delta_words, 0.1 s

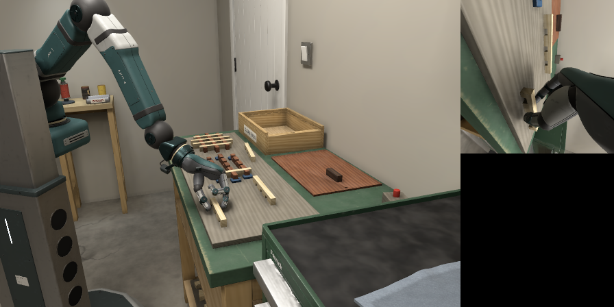R -52 432 834, 19 71 -68, 96 0 26, 12, tips 15 27 124, 15 66 125, 6 43 74. Base. Camera 465, -1 34 94, 100 4 0

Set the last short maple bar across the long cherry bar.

R right 0 tipaway 0 close 6t500506500i500495500m500500500 B500500500
